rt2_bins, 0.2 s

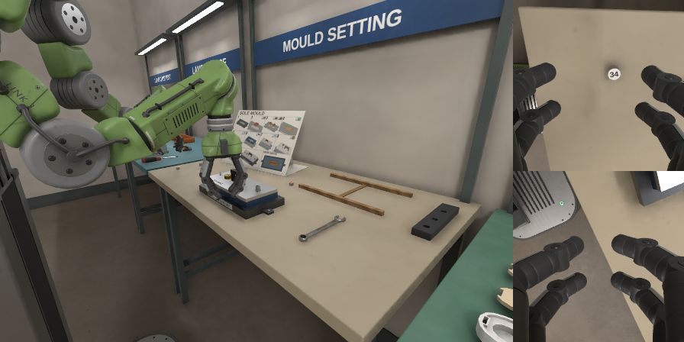R 333 -154 107, 0 0 -100, 93 -37 0, 22, tips 18 -19 147, 18 19 147, -18 19 147, -18 -19 147. L 416 523 97, 0 0 -100, 100 2 0, 70, tips 18 43 147, 18 -43 147, -18 -43 147, -18 43 147. Base. Camera 62 -655 325, 57 77 -29, 80 -60 -3

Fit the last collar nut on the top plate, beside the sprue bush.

0 128 128 128 128 128 128 210 128 128 128 128 128 128 128 128 128 128 128 128 154 119 120 128 128 126 113 128 128 128 128 128 128 128 128 128 128 128 128 128 128 128
